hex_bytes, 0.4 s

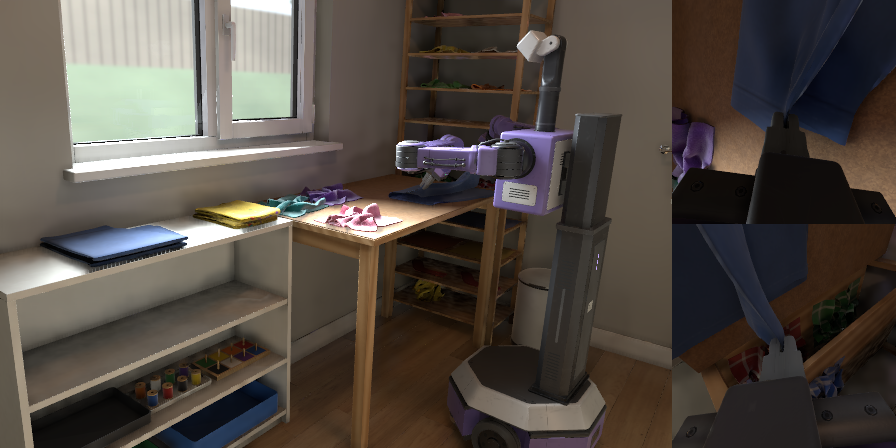R 653 321 2437, -23 78 58, -66 -56 50, 3. L 366 387 2127, -32 80 51, 66 57 -49, 4. Base. Camera 1243, 1 25 97, 100 -3 0

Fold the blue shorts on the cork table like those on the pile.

8324F18896CD86581CF1C7DF9508479237A380FF21800800800
